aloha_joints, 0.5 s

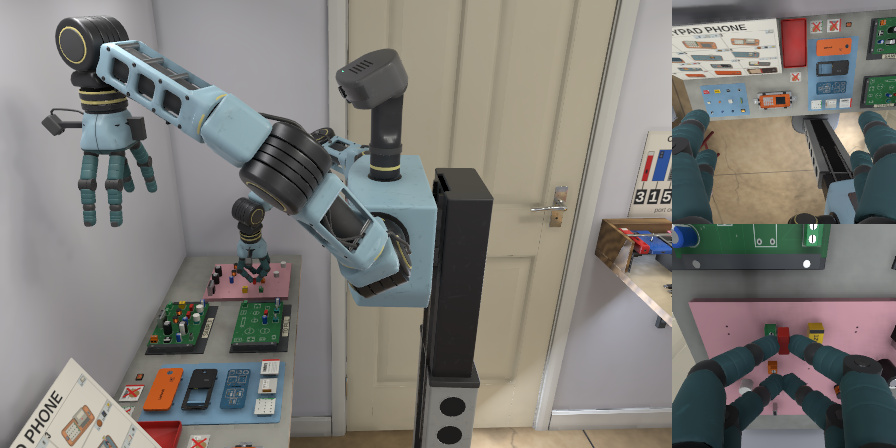R joints 95 66 -120 116 72 -75 50, 406 -319 60, 2 -20 -98, 100 8 0, 4, tips 18 -10 130, 19 10 130, -19 5 131, -19 -7 131. L joints 153 34 -130 63 -47 115 -70, 454 296 534, 0 0 -100, 0 -100 0, 112, tips 19 66 131, 19 -66 131, -19 -66 131, -19 66 131. Torso joints 776. Base. Camera 103 998 813, 4 -91 -41, -100 -5 0
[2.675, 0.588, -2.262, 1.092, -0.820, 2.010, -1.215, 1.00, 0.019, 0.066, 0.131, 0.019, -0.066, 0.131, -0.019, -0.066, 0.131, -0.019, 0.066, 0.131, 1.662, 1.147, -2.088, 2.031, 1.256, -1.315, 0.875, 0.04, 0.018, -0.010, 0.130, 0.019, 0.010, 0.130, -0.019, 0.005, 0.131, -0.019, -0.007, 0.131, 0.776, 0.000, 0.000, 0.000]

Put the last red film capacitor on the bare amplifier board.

[2.676, 0.587, -2.261, 1.092, -0.819, 2.010, -1.214, 1.00, 0.019, 0.066, 0.131, 0.019, -0.066, 0.131, -0.019, -0.066, 0.131, -0.019, 0.066, 0.131, 1.571, 0.975, -2.080, 2.178, 1.188, -1.343, 1.219, 0.00, 0.018, -0.004, 0.128, 0.019, 0.001, 0.126, -0.019, -0.006, 0.126, -0.019, 0.004, 0.126, 0.776, 0.000, 0.000, 0.000]
